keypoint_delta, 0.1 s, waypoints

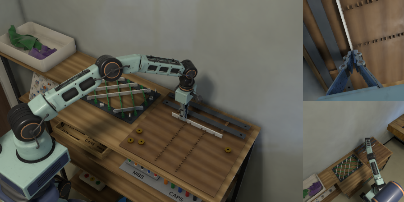R 154 1107 1105, 0 100 0, -56 0 -83, 4. Base. Camera 1147, 0 67 74, 100 0 0

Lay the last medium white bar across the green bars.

R500489500497500496502500504 B500500500
